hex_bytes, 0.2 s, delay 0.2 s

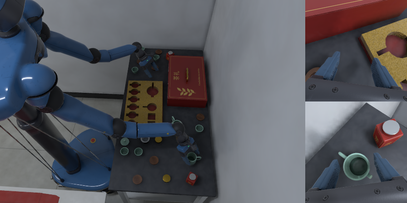R 220 1245 465, 42 82 -38, -67 0 -74, 78. L -3 1250 1119, 52 77 -37, -58 0 -82, 72. Base. Camera 1313, 0 82 57, 100 1 0

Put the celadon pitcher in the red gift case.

8008008008008008009888008008008008008003BE800800800
